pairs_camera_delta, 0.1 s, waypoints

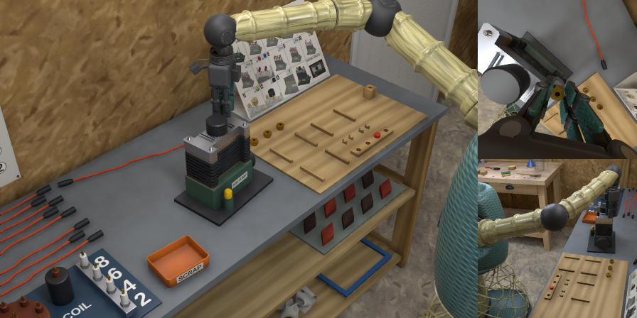R -43 -144 1734, 1 78 62, 24 -61 76, 22. Camera 1197, -1 -79 -62

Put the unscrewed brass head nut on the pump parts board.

position x=+0 y=-3 z=-3 rotation rx=-0.1 ry=-0.4 rz=-0.3 grip=-22
